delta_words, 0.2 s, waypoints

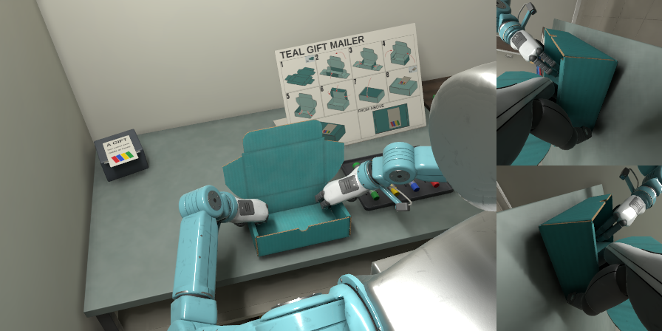R 149 791 727, -11 86 49, -98 0 -21, 4, tips 13 36 123, 21 55 123, 5 55 126. L -54 793 682, -11 86 50, -98 0 -21, 4, tips 13 -36 124, 21 -56 123, 5 -55 126. Base. Camera 1666, -5 67 74, 100 7 0

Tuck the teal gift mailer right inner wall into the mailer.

R right 1 down 2 away 1 tipaway 0 close 4t503517494i499493497m500490496 L right 1 down 1 away 1 tipaway 0 close 4t504483494i500505498m500509496 B500500500
